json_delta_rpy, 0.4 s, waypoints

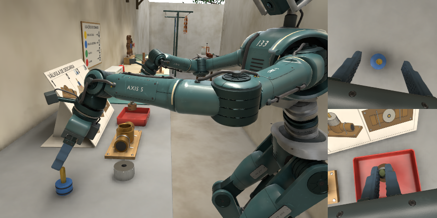R 608 -155 917, 52 6 -85, 13 -99 1, 12. L 641 399 901, 47 14 -87, 26 -97 -1, 74. Base. Camera 332 897 1203, 11 -95 -31, -99 -13 3

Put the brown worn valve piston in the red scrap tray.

{"right": {"position": {"x": -0.1, "y": -0.1, "z": -23.0}, "rotation": {"roll": 0.7, "pitch": -0.3, "yaw": 0.5}, "grip": 0.00}, "left": {"position": {"x": 1.7, "y": 3.4, "z": -27.6}, "grip": 0.33}}
